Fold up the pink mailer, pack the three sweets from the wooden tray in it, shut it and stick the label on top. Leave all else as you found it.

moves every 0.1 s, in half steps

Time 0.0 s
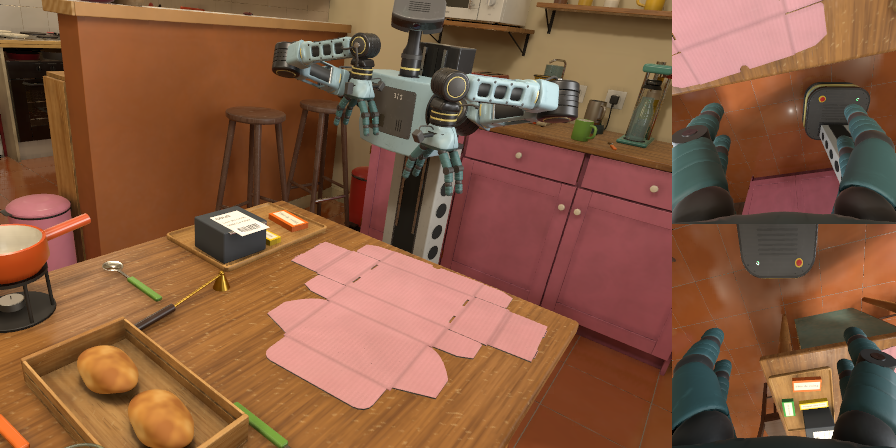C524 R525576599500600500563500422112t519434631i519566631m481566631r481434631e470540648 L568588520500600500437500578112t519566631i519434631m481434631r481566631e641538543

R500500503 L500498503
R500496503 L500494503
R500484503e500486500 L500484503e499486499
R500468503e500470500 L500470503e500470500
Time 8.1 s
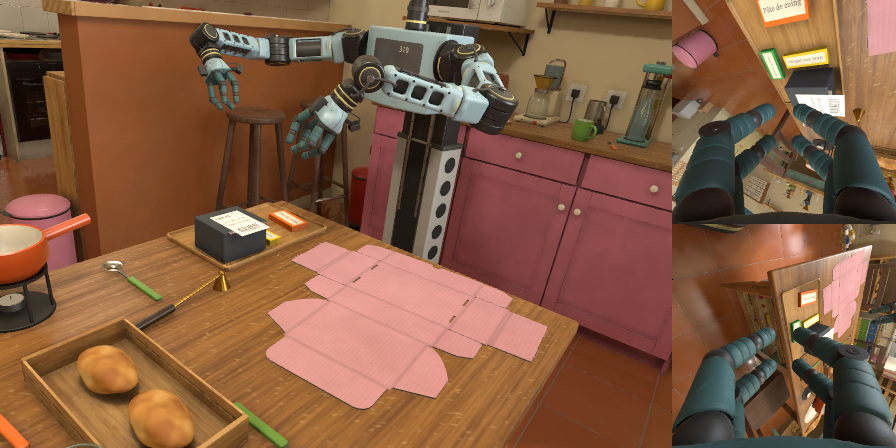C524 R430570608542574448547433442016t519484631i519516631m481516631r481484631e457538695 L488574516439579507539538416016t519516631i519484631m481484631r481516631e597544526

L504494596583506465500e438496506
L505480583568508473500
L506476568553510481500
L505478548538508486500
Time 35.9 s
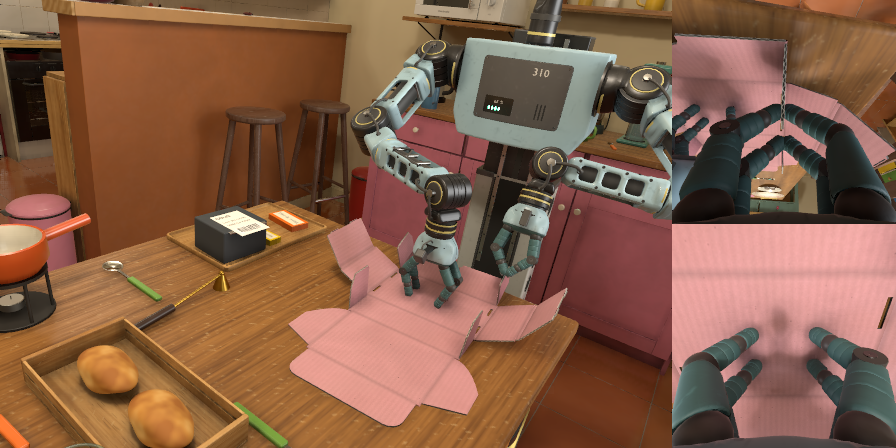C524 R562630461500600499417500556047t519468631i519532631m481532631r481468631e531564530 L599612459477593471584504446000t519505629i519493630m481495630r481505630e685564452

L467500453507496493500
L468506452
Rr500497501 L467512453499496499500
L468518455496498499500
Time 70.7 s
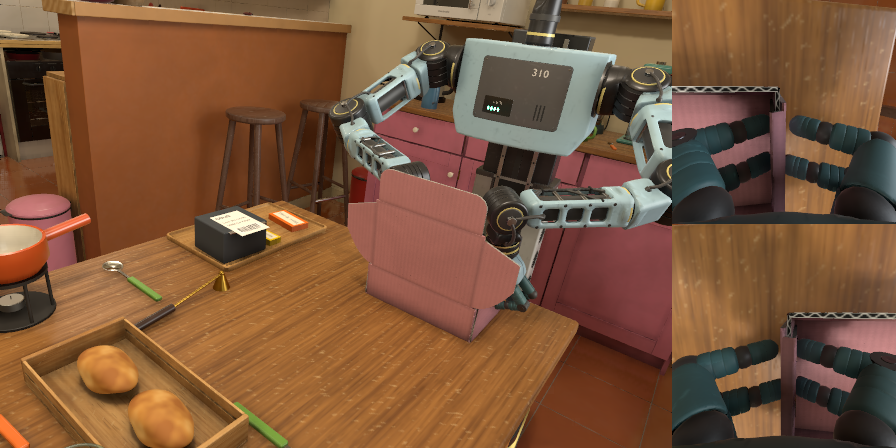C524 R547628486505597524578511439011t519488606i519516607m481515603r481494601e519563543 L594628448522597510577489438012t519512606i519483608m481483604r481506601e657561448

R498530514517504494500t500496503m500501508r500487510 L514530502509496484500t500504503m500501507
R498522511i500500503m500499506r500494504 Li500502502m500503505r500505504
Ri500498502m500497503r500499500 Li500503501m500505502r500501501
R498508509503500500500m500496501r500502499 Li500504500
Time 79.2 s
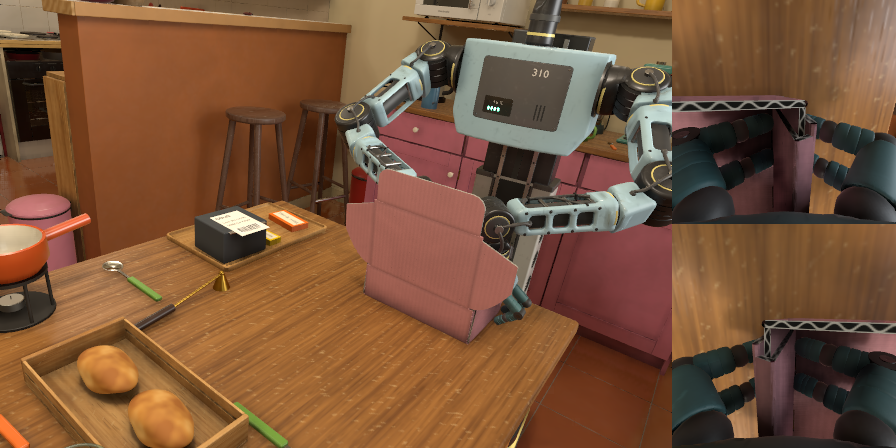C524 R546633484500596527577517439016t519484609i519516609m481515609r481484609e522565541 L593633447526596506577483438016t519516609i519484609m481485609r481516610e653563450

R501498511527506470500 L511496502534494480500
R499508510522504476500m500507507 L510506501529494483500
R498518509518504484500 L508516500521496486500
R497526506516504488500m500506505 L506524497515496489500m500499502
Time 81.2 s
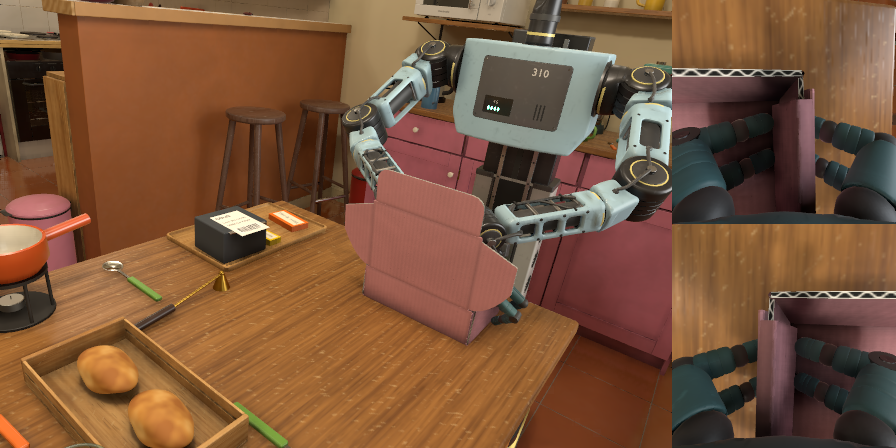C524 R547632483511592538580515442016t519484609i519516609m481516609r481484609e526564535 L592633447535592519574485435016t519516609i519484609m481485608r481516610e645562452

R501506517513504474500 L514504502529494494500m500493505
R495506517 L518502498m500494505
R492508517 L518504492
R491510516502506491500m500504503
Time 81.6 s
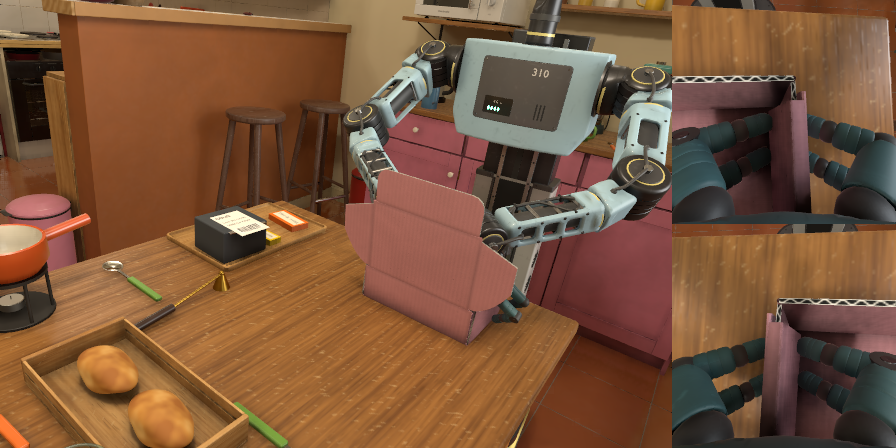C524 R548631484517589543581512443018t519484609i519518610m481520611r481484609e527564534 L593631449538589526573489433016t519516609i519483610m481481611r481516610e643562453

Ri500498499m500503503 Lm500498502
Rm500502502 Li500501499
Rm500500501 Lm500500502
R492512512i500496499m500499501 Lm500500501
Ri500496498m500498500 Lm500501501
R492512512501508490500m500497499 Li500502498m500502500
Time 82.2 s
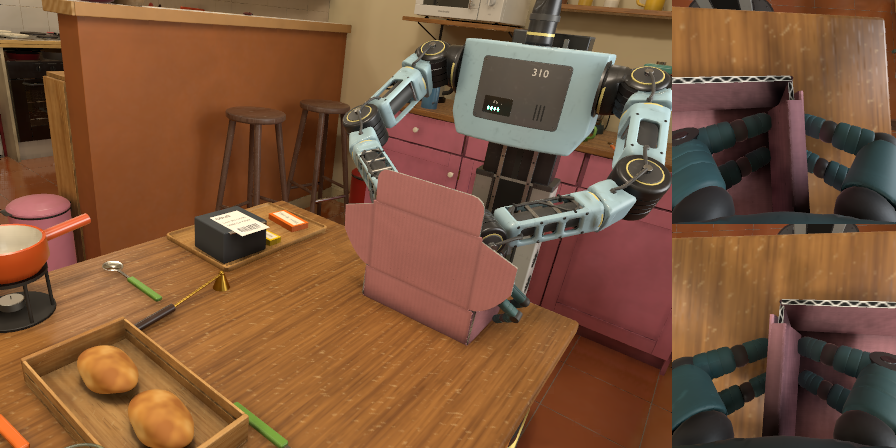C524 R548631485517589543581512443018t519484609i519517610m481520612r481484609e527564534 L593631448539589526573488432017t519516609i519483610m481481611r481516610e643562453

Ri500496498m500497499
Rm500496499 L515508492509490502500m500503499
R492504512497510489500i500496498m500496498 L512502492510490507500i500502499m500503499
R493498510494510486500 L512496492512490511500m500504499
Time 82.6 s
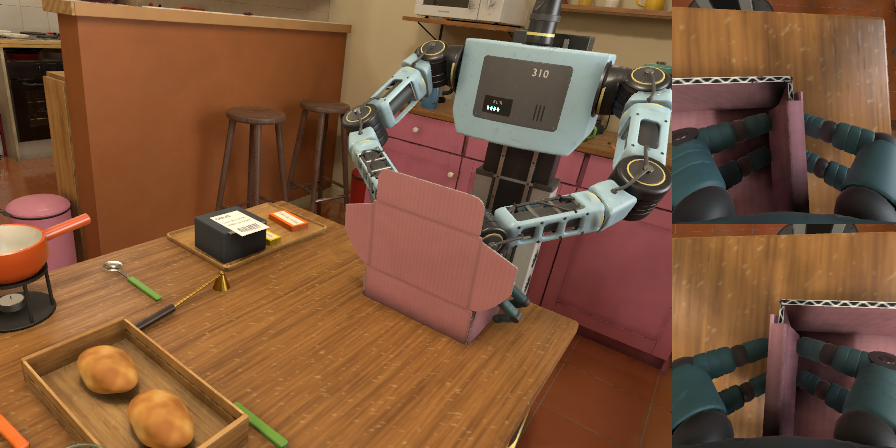C524 R548631485517589542581511443017t519484609i519517610m481518612r481484609e526564534 L593631448538589526573489432016t519516609i519483609m481482611r481516610e643562453

R493496510492510485500i500496497m500496497 Li500502499m500504498
L511498494512490508500m500504498
Rm500497497 L508504497m500503498
R497504506 Lm500503498
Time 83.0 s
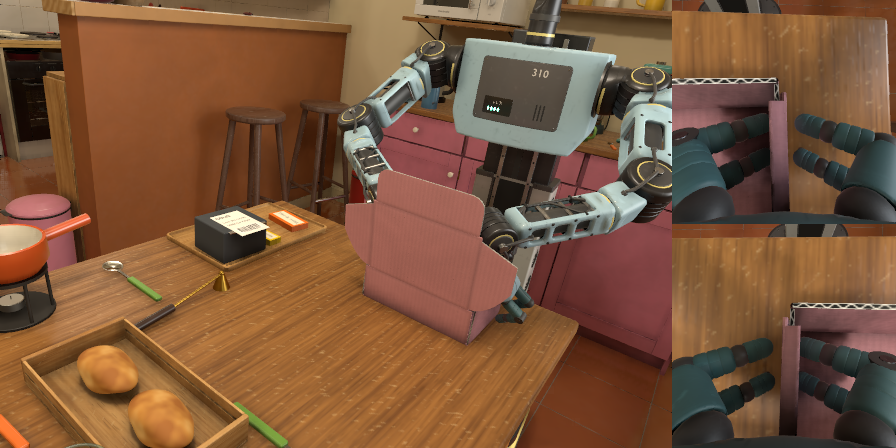C524 R547630485522590539580506440017t519484609i519517610m481516610r481484609e524565538 L594630448534589530575494434016t519516609i519483609m481483610r481516610e647562452

R497504506501504496500 Li500503499
Rm500497497 Lm500503497
Ri500495497
hold
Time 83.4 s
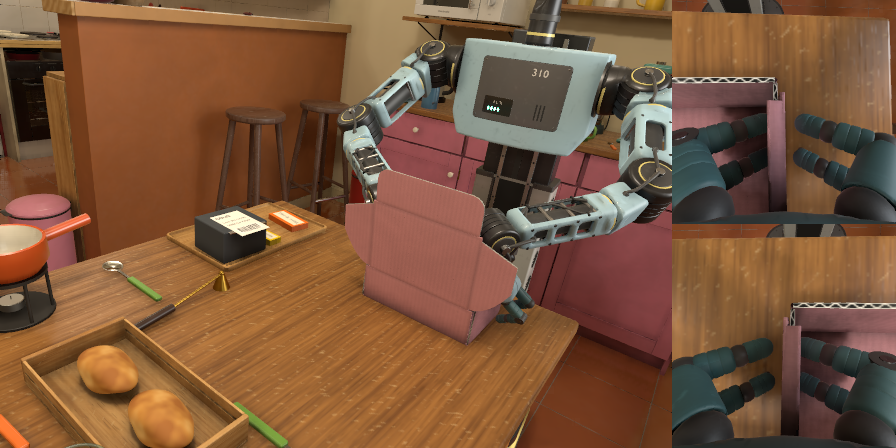C524 R547630485523590538579505440017t519484609i519517609m481517609r481484609e524565538 L594630448533589531576495435017t519516609i519483609m481483610r481516610e647562451

Lm500504497
hold
R496506504m500496497 L504508498m500504497
R494512503505502494500 L504514498505498494500i500504498
R496518502510500492500 L503520497508500491500
R494524500512500492500 L501526496509500490500
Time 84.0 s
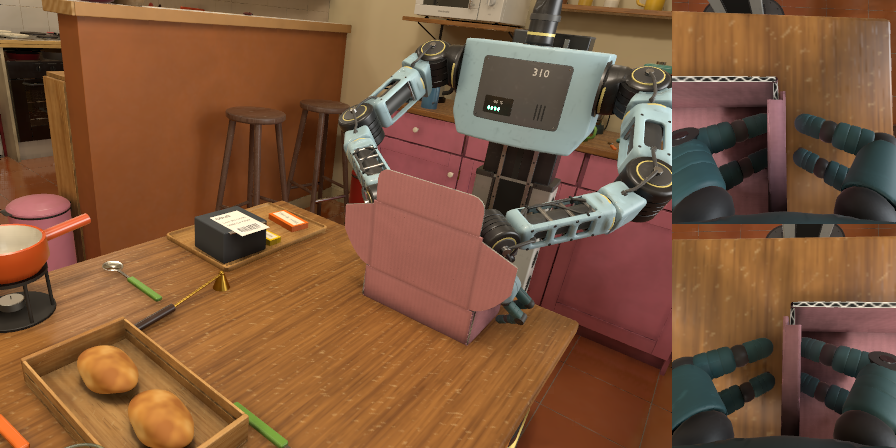C524 R547630485524589538579505439017t519484609i519516609m481517609r481484609e525565537 L594631448533589531576495435016t519516609i519483609m481483609r481516610e646562452

R494526500512500492500 L501528496509500490500m500504497
R493526502i500495497 L503528494
Lm500504497
Rm500496498
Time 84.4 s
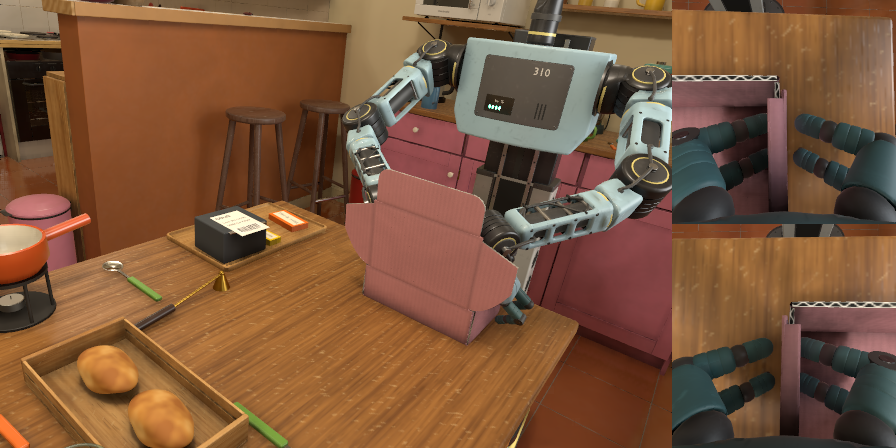C524 R547631485524589538579505439016t519484609i519516609m481516609r481484609e526564536 L594631448532589531576495435016t519516609i519484609m481484609r481516610e644562453

L504526496
R493524502 Li500504499
Lm500504498
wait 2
R493526502 L504526496513500485500
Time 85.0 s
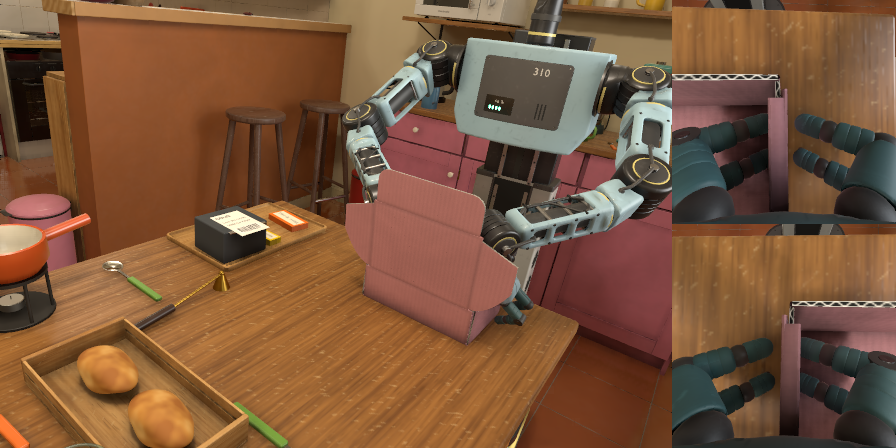C524 R547631485524589538579505439016t519484609i519516609m481516609r481484609e525565536 L593631448532590531576495435015t519516609i519484609m481484608r481516610e644562452

R492528500517500491500i500495497 L503530494515500484500
Lm500503499
R495506493501500499500m500497499 L494506492501500499500i500503498
hold
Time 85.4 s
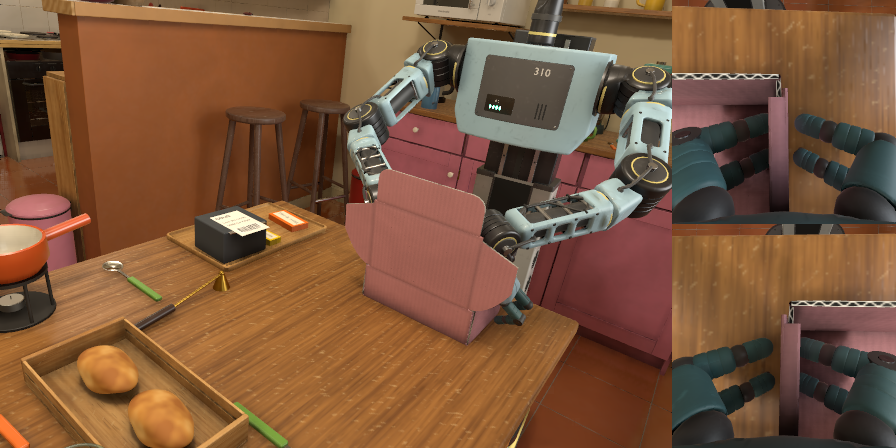C524 R547631485524590538579505439016t519484609i519516609m481516609r481484609e525565536 L593631448531590531576496435015t519516609i519485609m481485609r481516610e645562452

hold
R499504501 Li500502499
Lm500502499
Rt500495500i500503498m500505499r500495499 Lt500506500i500495499m500496499r500505499
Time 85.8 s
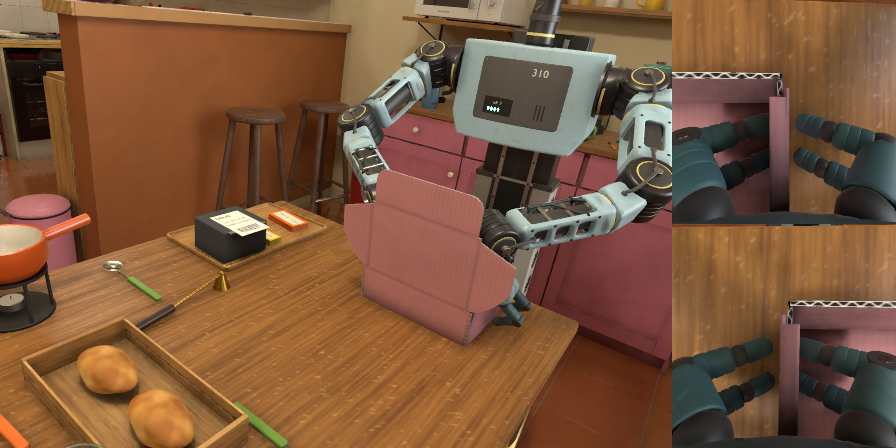C524 R547631483523590536579504439015t519484609i519515608m481515609r481484609e524565538 L592631446530591530576496436015t519516609i519485609m481485609r481516610e646562452

Ri500504498m500506499 Li500494499m500494499
Rt500495500i500505498m500507499 Lt500505500i500494499m500494500r500505500
Ri500504499m500504500r500497500 Li500496500m500495500
R503504503504500498500i500503501m500502501 L503504506503500497500i500498501m500498501
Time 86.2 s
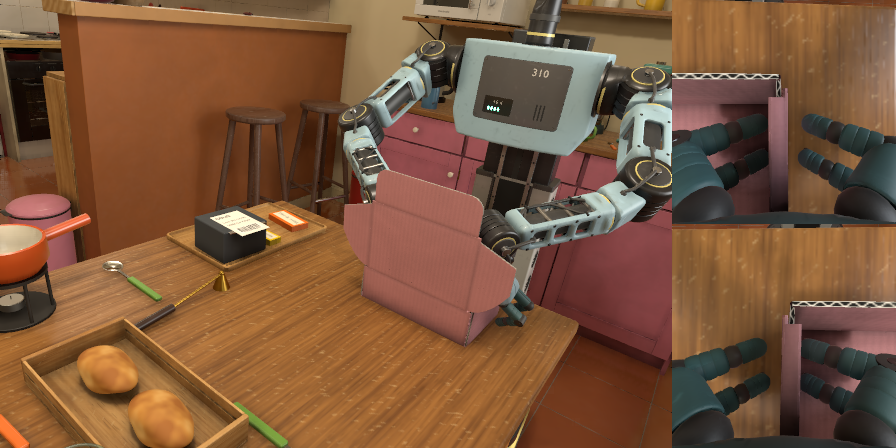C524 R546631484523590537579504439025t519479609i519520607m481521608r481479609e524565537 L592631446531590530576496436026t519522609i519479608m481479608r481521609e646562452

R507502501501504501500i500502502 L505500510499498499500
R510500501500506503500 L503498511499496499500
L503498511
R507500504501502501500
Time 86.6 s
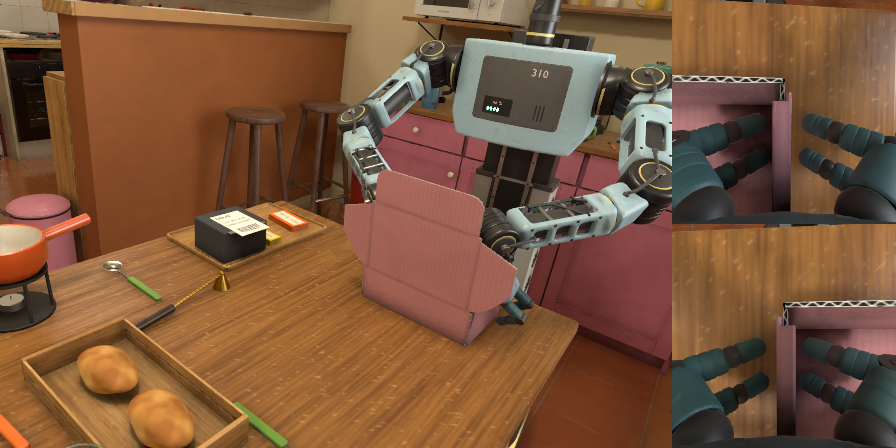C524 R547631483523591535578505437027t519478609i519522609m481522609r481478609e524565538 L592631447530591530577495437027t519522609i519478609m481478609r481521609e647562451

hold
hold
hold
hold
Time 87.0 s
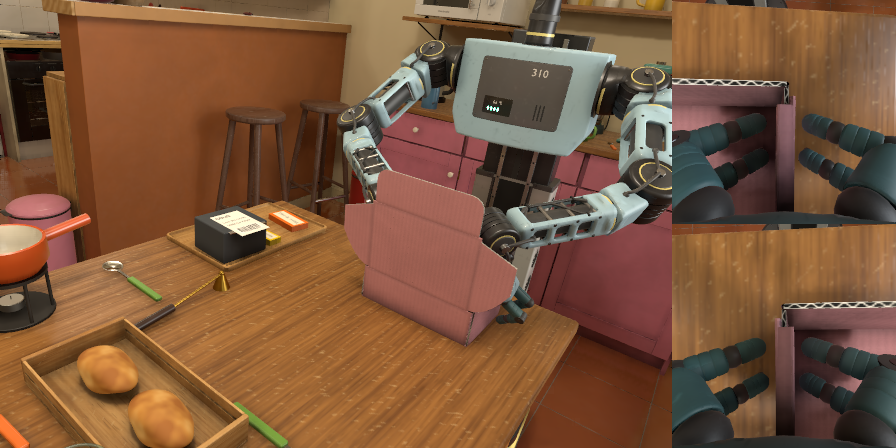C524 R547631484523591536577505437027t519478609i519522609m481522609r481478609e524565538 L592631448531590530578495437027t519522609i519478609m481478609r481521609e647562451

R500474494488498508500 L496476496488502510500
R498448487475498515500m500499500r500501500 L490450491477502522500t500499500i500501500m500501500r500499500
R494434483470498518500t500501500 L487434485474502528500
R488436484472498515500 L487434485479500526500
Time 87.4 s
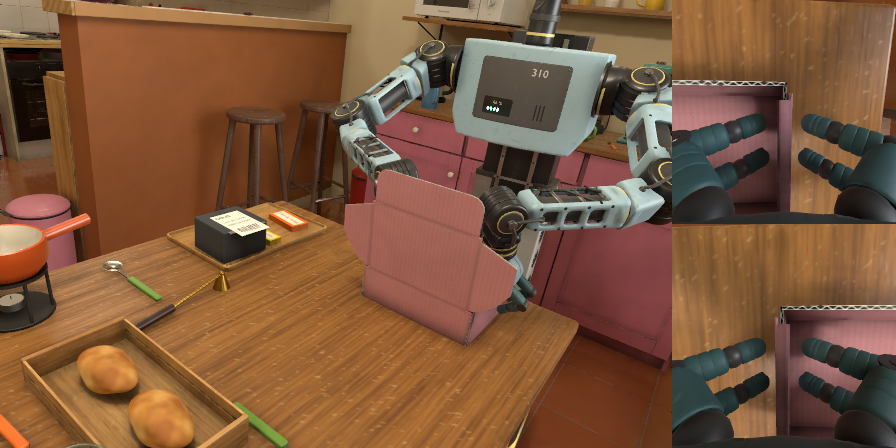C524 R547624482516595526578504437027t519478609i519522609m481521609r481479609e520563542 L591625446522595521577496437026t519521609i519479609m481479609r481521609e653561449

R485440484475498512500 L486440482483500522500
R481446485475500512500 L489446479483500522500
R474464493473500518500 L499464472477500525500
R468484503468500523500 L510484468473500527500
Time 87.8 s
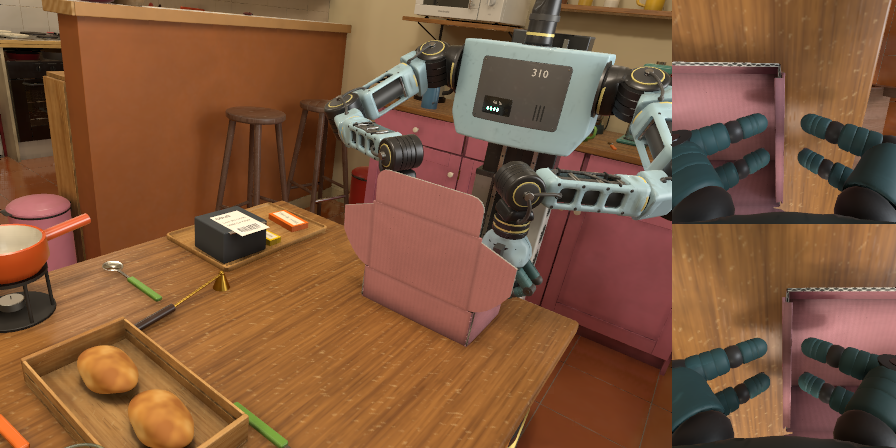C524 R543615478507599509578501437026t519479609i519522609m481521609r481479609e516560546 L589615441507599508578500437026t519521609i519479609m481479609r481521609e660558446

R475506507475500518500 L512506478477500519500
R486520506 L508520488
R494520503496500504500 L504520496
hold
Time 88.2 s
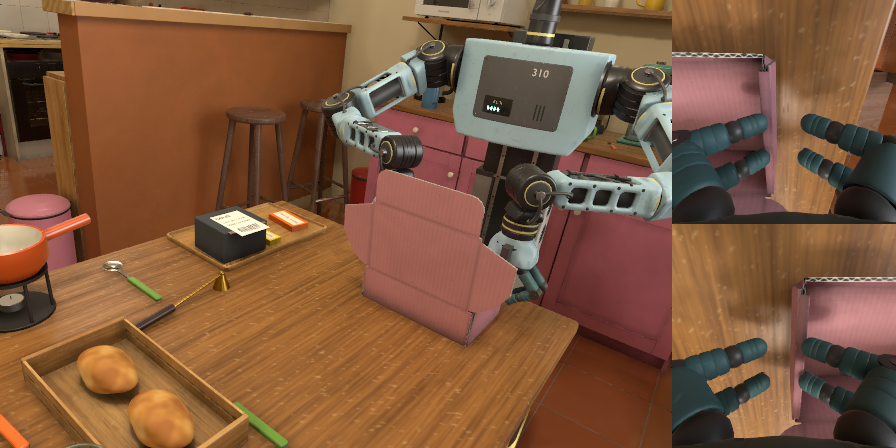C524 R540617479500600500578500437026t519479609i519522609m481521609r481479609e514560551 L590617439500600500578500437025t519521609i519479608m481480608r481521609e666558446

Lm500499501
hold
Ri500499501m500500501
Li500499502
R499510501 L501512499m500499502
R496518502 L501518496
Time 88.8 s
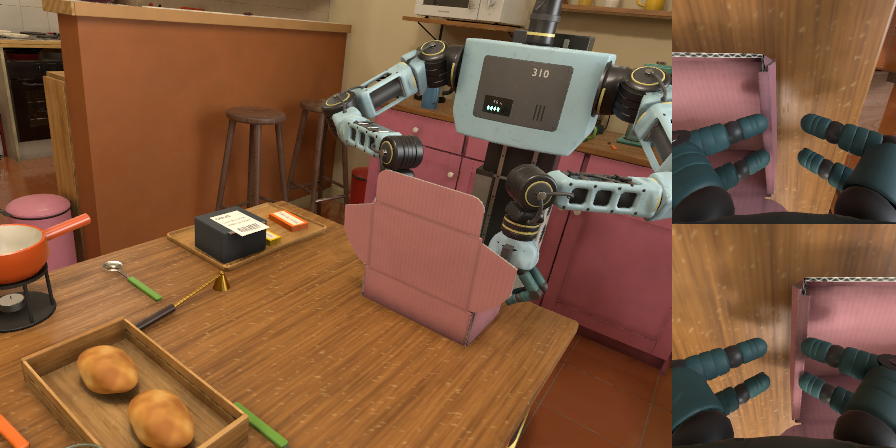C524 R540617479500600500578500437026t519479609i519521609m481521608r481479609e514560550 L590617439500600500578500437025t519521609i519479608m481480608r481521609e666558446

R494522500 L500522494
R493524499m500500502 L501526493i500499503m500498503
R493524499i500500502 L500526492
Ri500500503m500501503 L501524493500500497500
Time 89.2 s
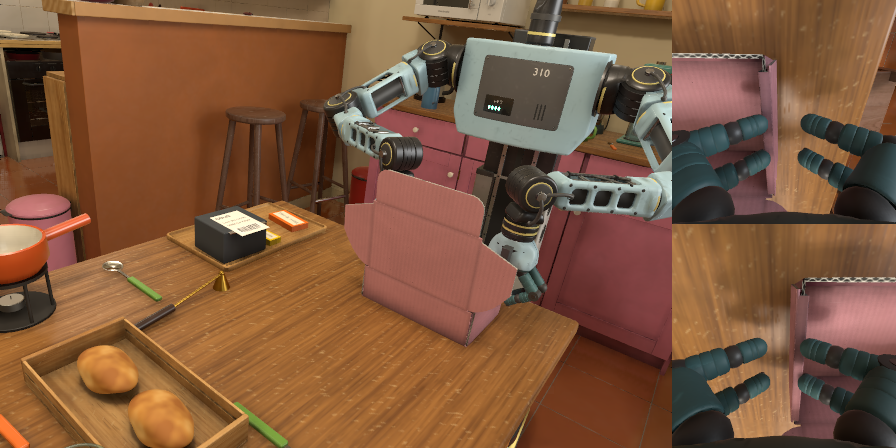C524 R540618479500600499578499437025t519479609i519520607m481520607r481479609e514560550 L589618439499600500577501437025t519521609i519480607m481480607r481521609e665558446

Ri500500504m500501504 Li500498505m500497504
Lm500497505
Ri500501505m500502505 Li500498506m500496505
Lm500496506
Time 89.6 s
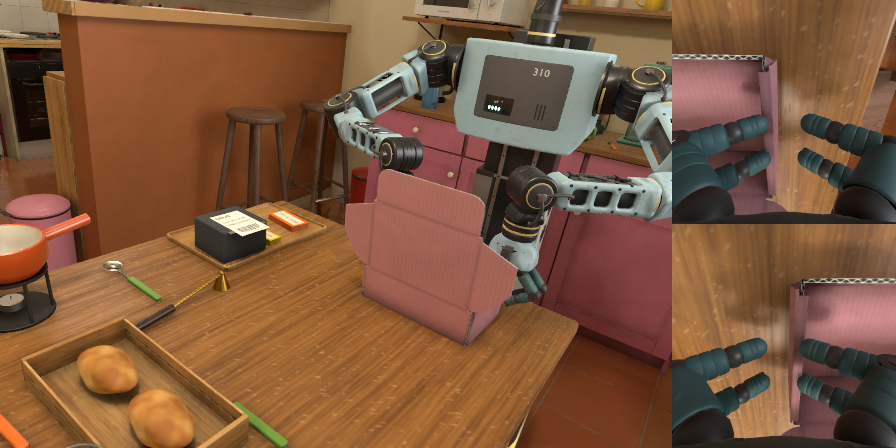C524 R540618478501600499578499437025t519479609i519520607m481519607r481479609e514561550 L589618439498600500577501437025t519521609i519480607m481480607r481521609e665559446

Ri500502506m500503506 Li500497507
Rm500504506 Lm500495506
Ri500502506
Lm500495506
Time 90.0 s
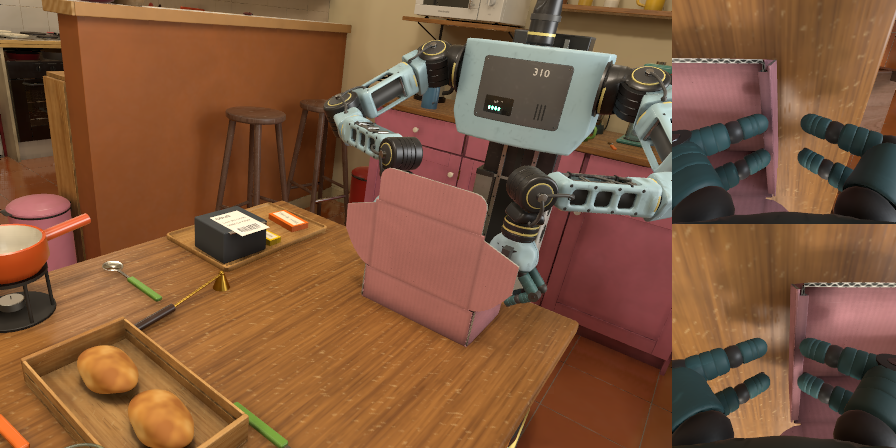C524 R540618479501600499578499437025t519479609i519520608m481520608r481479609e514561550 L589618439498600500577501437025t519521609i519480608m481480608r481521609e665559446

Ri500502505m500504505 Li500497506
Rm500504505 L501524493
R496526499i500503505 L500526494m500494505
Rm500505505 L498528496i500496506
R496528499
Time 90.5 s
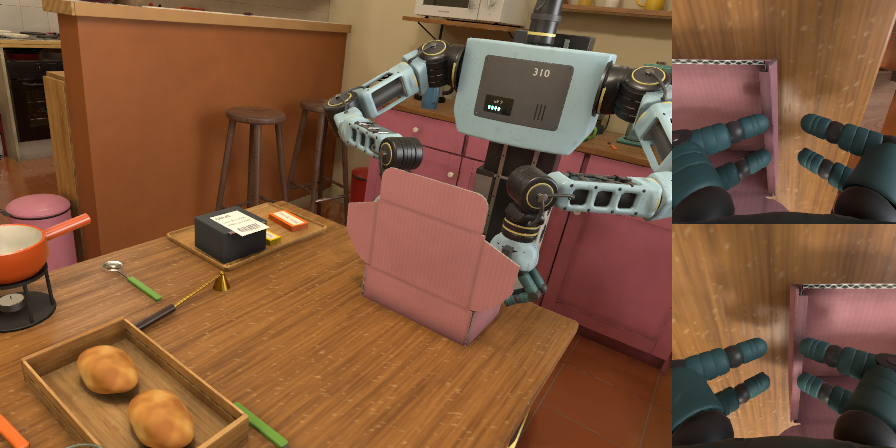C524 R540618478501600499578499437024t519479609i519520608m481520609r481479609e514561550 L589618439498600500577501437024t519521609i519480608m481480609r481521609e665559446

hold
Ri500504506 Li500495507m500493506
Ri500505508 L500528494
Ri500506509m500498497 Li500494507m500492506
Ri500507510m500497496
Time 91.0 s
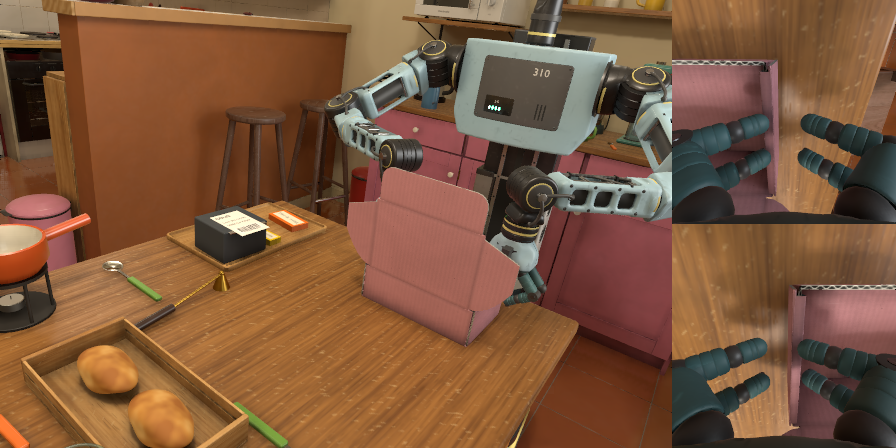C524 R541619478501600500578499437023t519479609i519518606m481524613r481479609e514561550 L589618439498600500577502437024t519521609i519480608m481480608r481521609e665559446

Ri500508510m500497496
Ri500508511 Li500493508m500491506
Ri500509511
R493520502i500510512m500499499 L500526494
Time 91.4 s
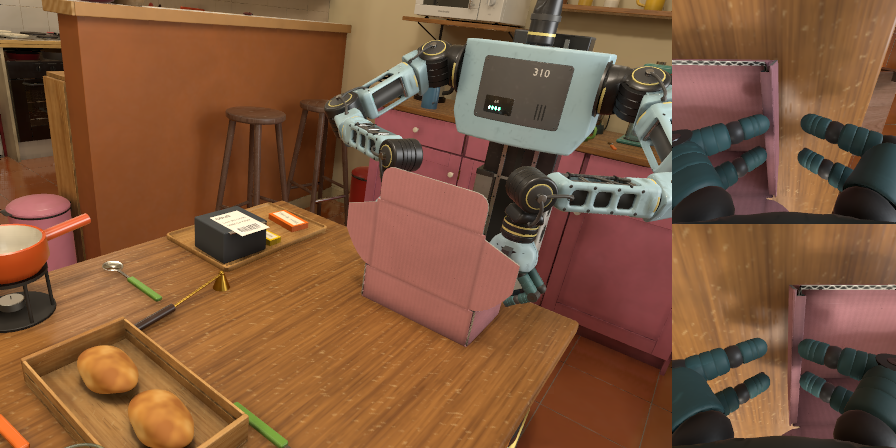C524 R541619478501600500578499437023t519479609i519519606m481522610r481479609e514561550 L589618439498600501577502437024t519521609i519481607m481474613r481521609e665559446

R497510500 L500512497i500492509m500497502
R504498498i500511512m500498499 L500496503i500491510m500504497
R507488498 L499482504m500506496
R507468498i500505504 L499470504i500491508m500506496
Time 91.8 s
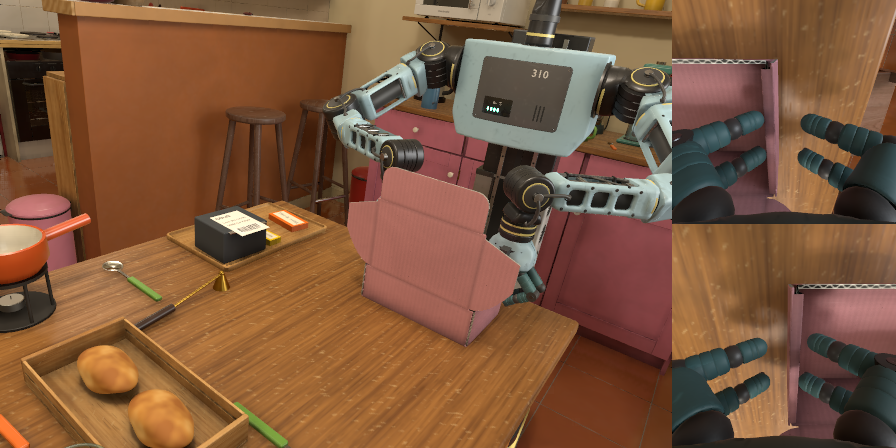C524 R541618477501600501578500437033t519479609i519529618m481521609r481479609e514561549 L589617439500600501577500437030t519521609i519474615m481476611r481521609e665559446

R500434506i500495495 L504438504i500499500
R494412513i500493492m500501500 L510418501i500504495e505466486
R492424512i500493492m500501500 L508432500i500506493e504470487
L506462497
